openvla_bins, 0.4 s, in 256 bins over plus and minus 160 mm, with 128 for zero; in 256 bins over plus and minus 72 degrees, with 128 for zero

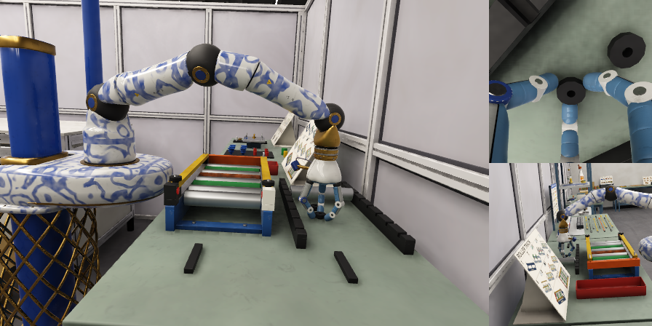R 202 134 780, -3 98 20, 96 -2 27, 29, tips 0 -23 145, 20 12 146, -19 10 146. Base. Camera 286, 4 -98 -19

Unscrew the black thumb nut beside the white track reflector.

129 104 123 128 128 128 68 128 127 129 131 129 128 126 129 128 128 128 128
